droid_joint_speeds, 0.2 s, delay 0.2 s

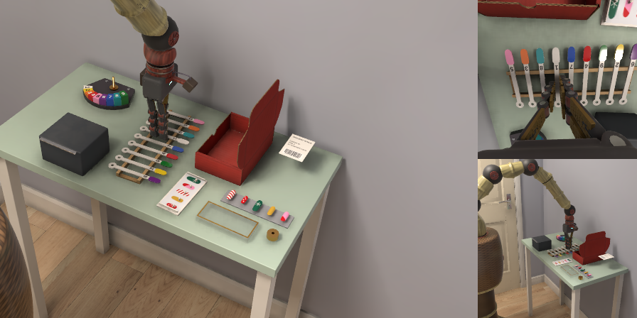R joints -1 42 28 73 0 37 -102, 696 12 33, 1 0 -100, -97 -22 -1, 8. Torso joints 260. Camera -262 -800 1043, 65 39 -66, 57 -82 8

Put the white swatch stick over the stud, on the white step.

[-0.18, -0.13, -0.08, 0.02, -0.02, 0.18, 1.27, 1.00, 0.000]
